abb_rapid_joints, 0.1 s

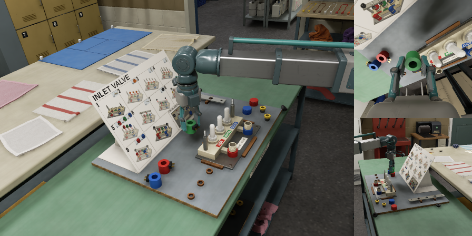R joints -18 93 131 131 0 -93 50, 738 222 136, 1 0 -100, -53 -85 -1, 38. Torso joints 632. Camera 288 939 709, 48 -69 -54, -85 -52 -9
MoveAbsJ [-17.9,93.3,131.3,131.3,0.1,-93.0,50.2], vmax, fine, tool0;
g_MoveTo 37.8;
Set_torso [631.6];

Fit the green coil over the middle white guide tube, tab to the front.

MoveAbsJ [-14.5,96.7,113.0,113.0,-0.1,-96.6,40.6], vmax, fine, tool0;
g_MoveTo 32.0;
